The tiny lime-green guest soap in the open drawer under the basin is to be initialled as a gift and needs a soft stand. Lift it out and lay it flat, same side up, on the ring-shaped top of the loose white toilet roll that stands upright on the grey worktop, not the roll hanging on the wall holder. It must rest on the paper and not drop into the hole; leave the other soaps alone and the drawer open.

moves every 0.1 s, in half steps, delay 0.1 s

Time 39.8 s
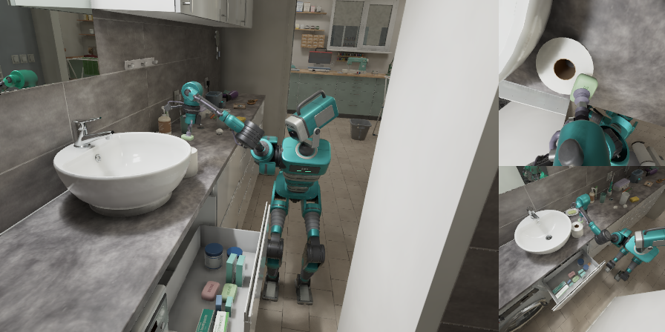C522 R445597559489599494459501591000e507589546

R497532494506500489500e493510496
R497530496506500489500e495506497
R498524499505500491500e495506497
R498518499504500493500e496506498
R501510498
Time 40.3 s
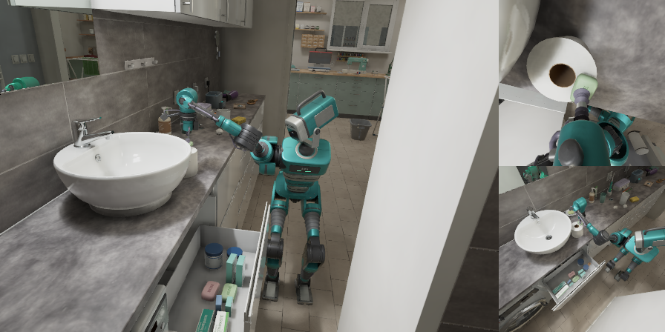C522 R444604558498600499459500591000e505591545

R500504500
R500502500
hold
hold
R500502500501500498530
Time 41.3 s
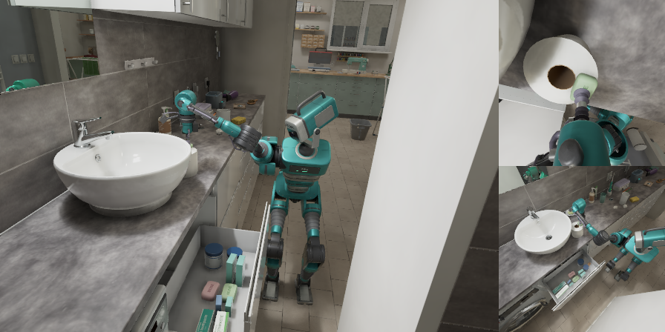C522 R444605558500600500459500591040e505592545

R500496500499500502500
R500488500498500504500
R502476501496500507500
R506464501493500512500
R513458500491500516500
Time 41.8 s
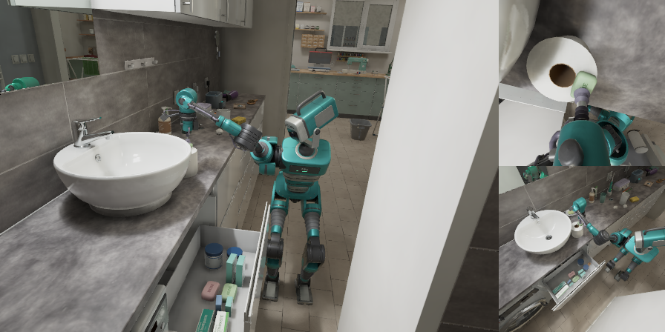C522 R444603558497600499459500591040e506591545

R520458501489500517500
R521460502489500517500
R524462502491500518500
R523470499492500514500
R522478498495500509500
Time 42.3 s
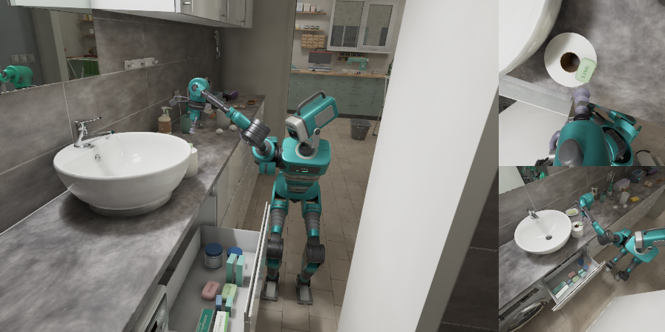C522 R449591558481598490459502591040e514586546

R514486499497500505500
R507494499
R503498499
hold
hold
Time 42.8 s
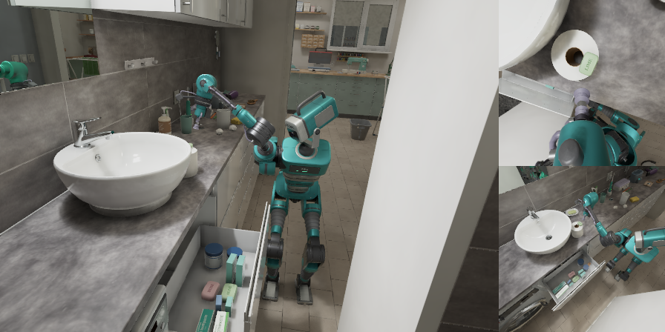C522 R453588558476596487459502591040e517585546

hold
hold
hold
hold
hold
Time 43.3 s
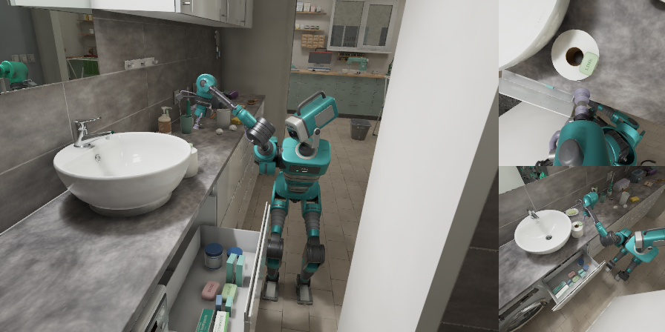C522 R453588558476596487459502591040e517585546

hold
hold
hold
hold
hold
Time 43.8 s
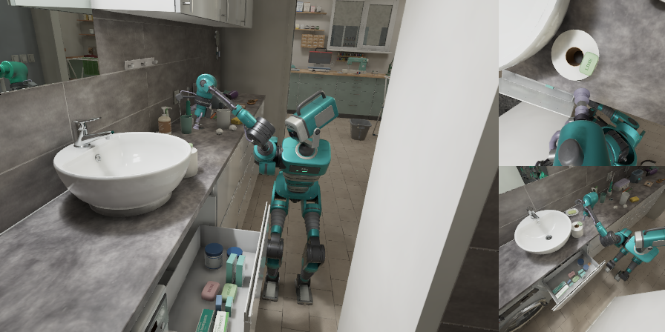C522 R453588558476596487459502591040e517585546

hold
hold
hold
hold
hold
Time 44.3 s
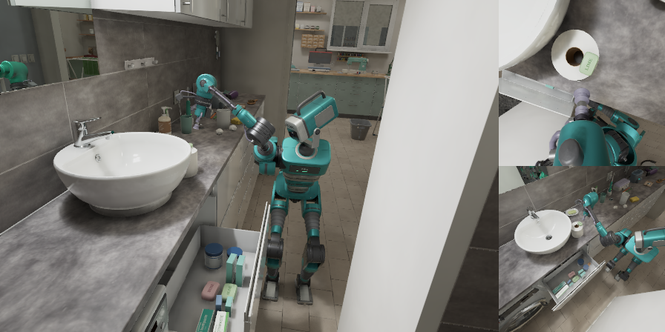C522 R453588558476596487459502591040e517585546

done
